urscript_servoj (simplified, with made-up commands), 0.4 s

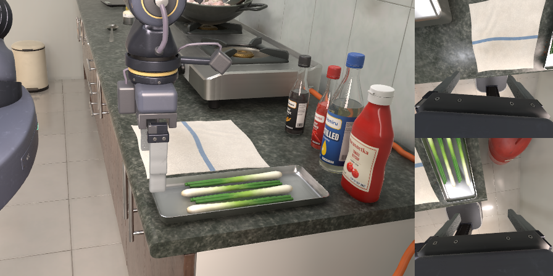R joints 6 13 -5 114 -24 52 4, 378 -304 132, 0 0 -100, 0 -100 0, 110. L joints -20 28 2 102 -23 60 29, 431 95 161, 0 0 -100, -12 -99 0, 110. Torso joints 510. Base. Camera 315 -857 425, 22 88 -42, 97 -22 5
right: servoj([0.0969, 0.2187, -0.0907, 1.9963, -0.4154, 0.9068, 0.0704])
right: rq_move(0)
left: servoj([-0.3513, 0.4908, 0.0412, 1.7743, -0.3974, 1.0530, 0.4991])
left: rq_move(0)
set_torso([0.510])
set_base([0.000, 0.000, 0.0000])

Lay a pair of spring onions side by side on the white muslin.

right: servoj([0.0141, 0.4102, -0.0552, 1.8272, -0.4173, 0.9222, 0.1667])
right: rq_move(132)
left: servoj([-0.2599, 0.4649, 0.1215, 1.8855, -0.4646, 0.9833, 0.0843])
left: rq_move(136)
